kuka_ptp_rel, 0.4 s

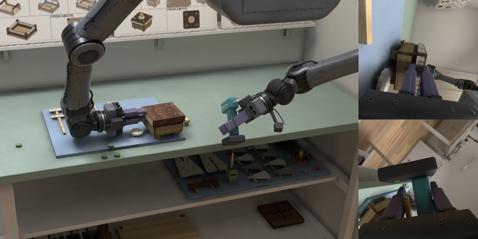R joints -13 37 -49 104 -43 2 35, 120 20 896, -14 91 -40, -79 14 59, 51. L joints 27 37 -84 43 -18 83 -77, 352 214 857, 5 -100 1, 0 1 100, 15. Torso joints 667. Base. Camera -1166 676 1630, 83 -33 -44, -35 -94 4

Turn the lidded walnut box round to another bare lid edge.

R: PTP_REL {A1 0.12, A2 -0.05, A3 0.02, A4 -0.05, A5 -0.05, A6 0.01, A7 0.03}
R: GRIP(50.2)
L: PTP_REL {A1 2.13, A2 -1.61, A3 -3.19, A4 -2.92, A5 0.52, A6 2.34, A7 0.55}
L: GRIP(24.8)
